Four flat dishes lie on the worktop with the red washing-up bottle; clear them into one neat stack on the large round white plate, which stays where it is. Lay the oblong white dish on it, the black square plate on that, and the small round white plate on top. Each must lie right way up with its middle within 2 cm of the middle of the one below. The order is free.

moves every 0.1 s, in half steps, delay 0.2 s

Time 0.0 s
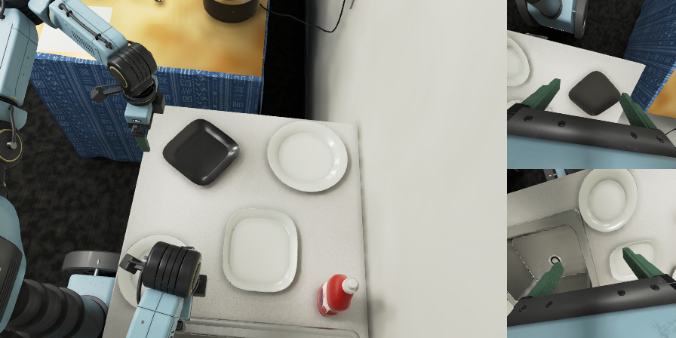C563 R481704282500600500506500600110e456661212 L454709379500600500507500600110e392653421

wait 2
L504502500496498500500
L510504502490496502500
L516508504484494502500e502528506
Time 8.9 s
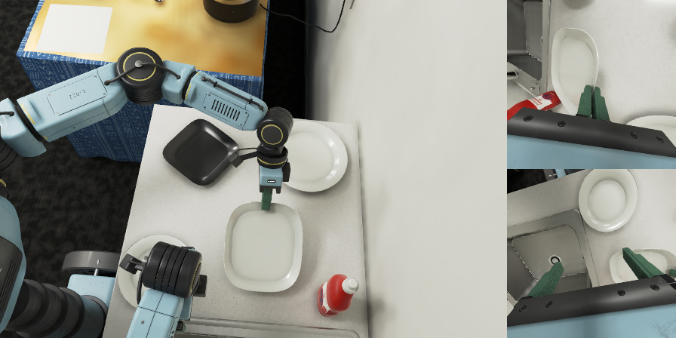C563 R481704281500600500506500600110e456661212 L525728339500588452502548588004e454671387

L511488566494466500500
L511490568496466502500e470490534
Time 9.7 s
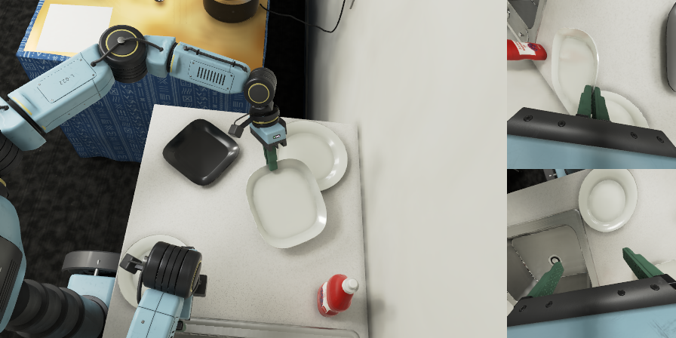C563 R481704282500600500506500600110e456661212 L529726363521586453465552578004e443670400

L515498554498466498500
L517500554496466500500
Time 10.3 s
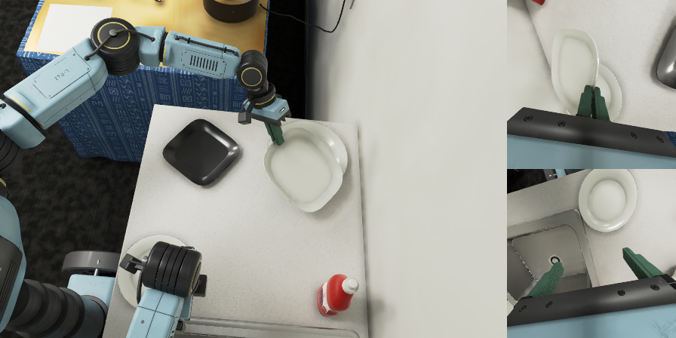C563 R481704282500600500506500600110e456661212 L534726384539586466435552555004e438669404

L517512538498474498500
L510524526496482494500
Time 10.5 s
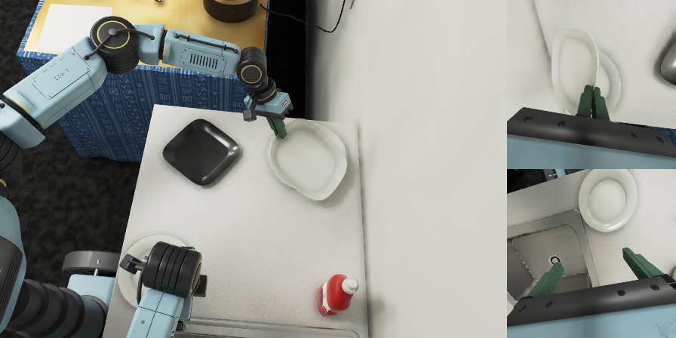C563 R481704281500600500506500600110e456661212 L536727390543585472428552546004e438669404

L502532516494488488500
L494538512492494482500
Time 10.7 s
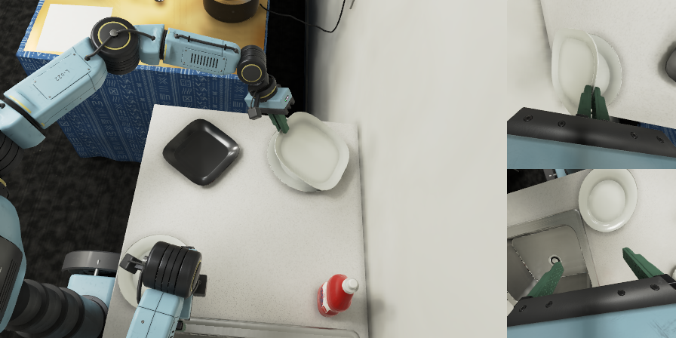C563 R481704282500600500506500600110e456661212 L538728394546585476424552538004e439669404

L492538508488500478500
L490536504486500474500
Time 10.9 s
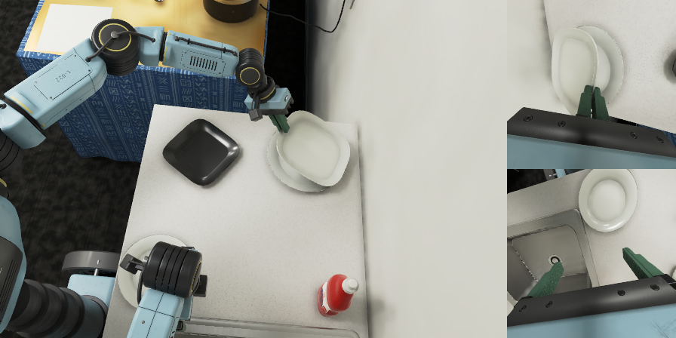C563 R481704282500600500506500600110e456661212 L539731396549584477424555535004e437672405

L492536504488500474500
L494528502490500478500
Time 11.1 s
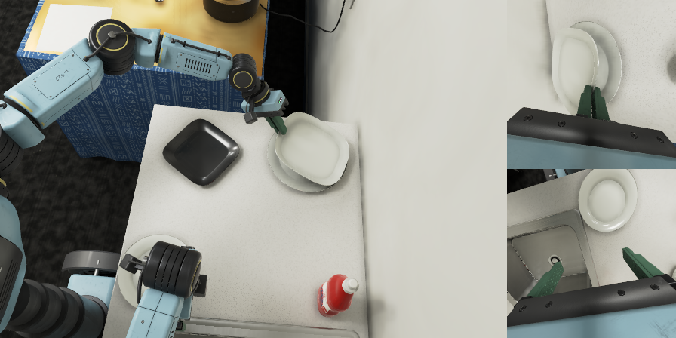C563 R481704282500600500506500600110e456661212 L538736397557578474428562532004e434675408

L496520502494500484500
L498512502
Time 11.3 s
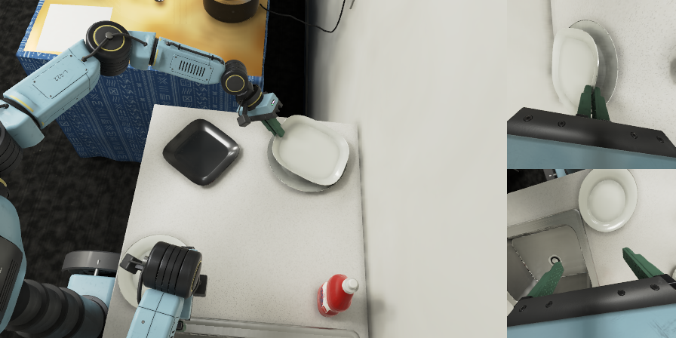C563 R481704282500600500506500600110e456661212 L537740397562573472433568529004e430679410

L500506498500498498510
hold
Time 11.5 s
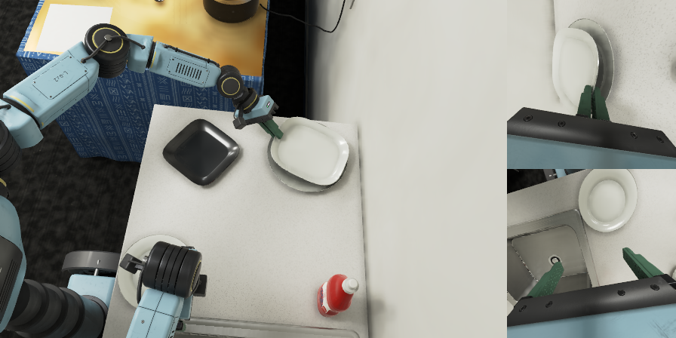C563 R481704282500600500506500600110e456661212 L536744397568567470439574527004e429682411

hold
hold
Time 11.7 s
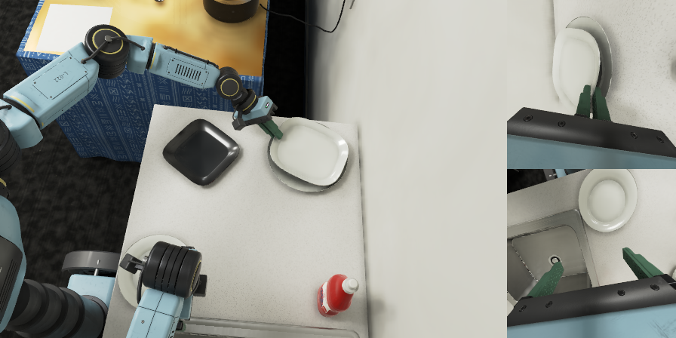C563 R481704282500600500506500600110e456661212 L536744398568567470439574527014e429682411

L500500500
L500500500
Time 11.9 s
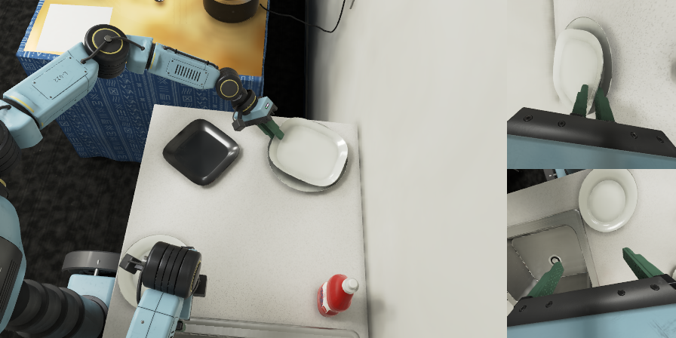C563 R481704282500600500506500600110e456661212 L536744397568567470439574527015e429682411

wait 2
L498498500500500502500
L494496502502500504500
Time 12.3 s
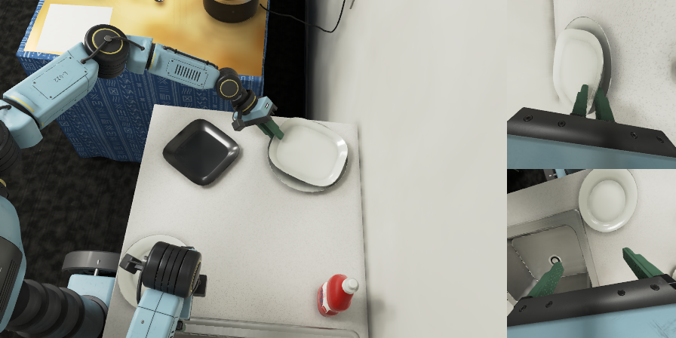C563 R481704282500600500506500600110e456661212 L536745397568567470439574527015e428682411

L486488506
L476480510502500502500
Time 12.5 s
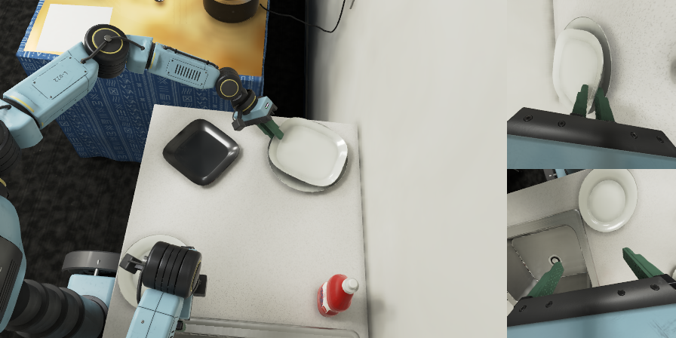C563 R481704282500600500506500600110e456661212 L536744397568567470438574527014e428682411

L470464514
L464452515500502502500
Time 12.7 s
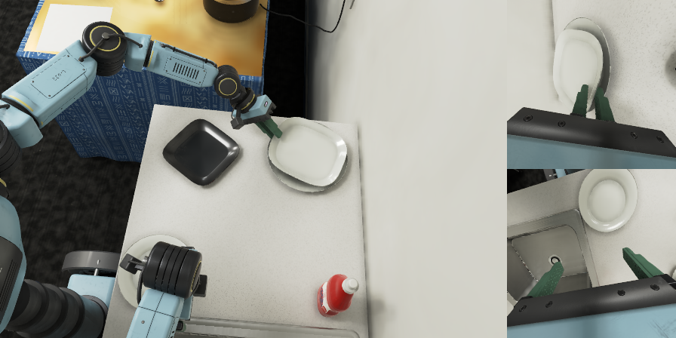C563 R481704282500600500506500600110e456661212 L534743398567568471437573528014e427681412

L446456515500504500500
L430468511500506500503
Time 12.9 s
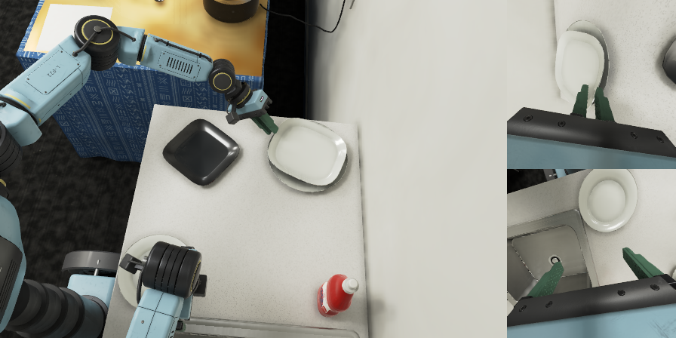C563 R481704282500600500506500600110e456661212 L531738400567569471437573528014e424679414

L412486509500510500500
L398500509500514498500
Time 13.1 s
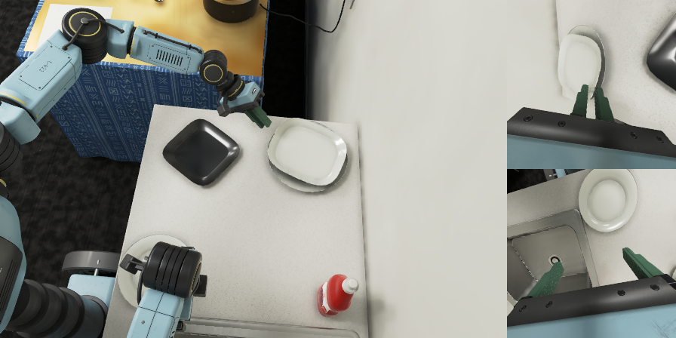C563 R481704281500600500506500600110e456661212 L524734401566569470438573529015e417677417

L392508506498514498500
L392508504498514500500
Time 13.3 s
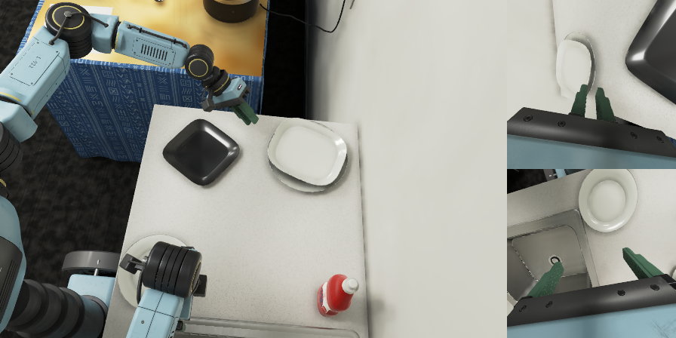C563 R481704282500600500506500600110e456661212 L514733402565569468439573531017e408677421

L392508504500514500500e402506507
Re500502498 L392508506500516498504e400510501
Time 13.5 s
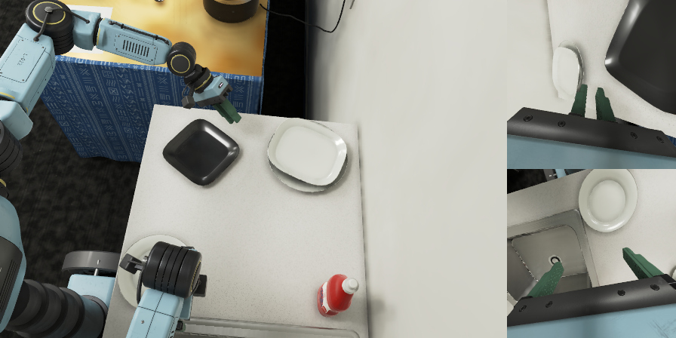C563 R481704282500600500506500600110e456661212 L502734403564568464441573534017e397677423

L392508506498516498500e404510495
L392510506498514500500e402512487
